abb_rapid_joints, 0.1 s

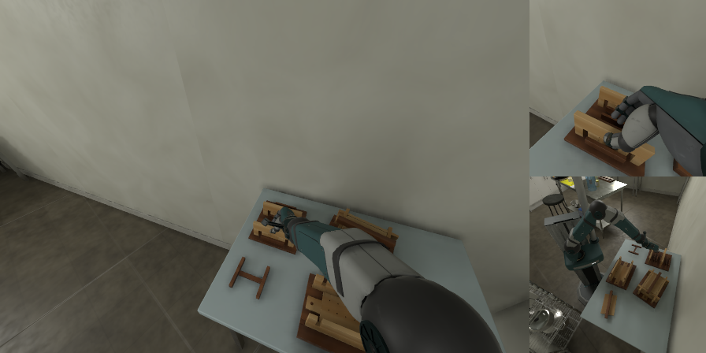R joints -75 37 100 -1 39, 201 640 967, -31 32 -90, 72 70 0, 29, tips 15 25 124, 22 69 125, 4 68 125. Torso joints 649. Base. Head 65 41. Camera -24 249 1609, 32 68 -66, 90 -43 0
MoveAbsJ [-74.7,37.0,100.1,-1.5,39.5], vmax, fine, tool0;
g_MoveTo 28.8;
Set_thumb [14.6,24.6,123.8];
Set_index [21.6,68.6,124.8];
Set_middle [4.4,68.0,124.9];
Set_torso [649.3];
Set_base [0.0,0.0,0.0];
Set_head [64.8,41.3];

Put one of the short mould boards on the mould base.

MoveAbsJ [-74.6,39.1,100.1,-3.6,39.4], vmax, fine, tool0;
g_MoveTo 28.7;
Set_thumb [14.6,24.7,123.8];
Set_index [21.6,68.7,124.8];
Set_middle [4.5,68.0,124.9];
